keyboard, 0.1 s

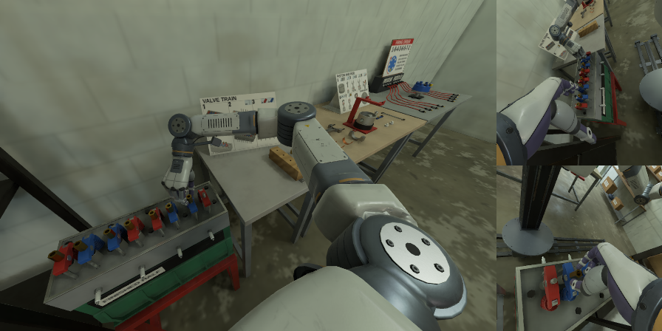R -194 427 346, -1 100 0, -16 -1 -99, 12, tips 15 28 125, 15 66 126, 6 43 74, -10 41 66, -22 39 59. L -449 232 9, 0 100 1, -50 0 -87, 96, tips 15 12 123, 21 -106 124, 4 -106 125, -13 -107 122, -28 -104 102. Base. Head -40 40. Camera 552, 0 65 76, 100 0 0

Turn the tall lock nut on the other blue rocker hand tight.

R> w1 q11 x1
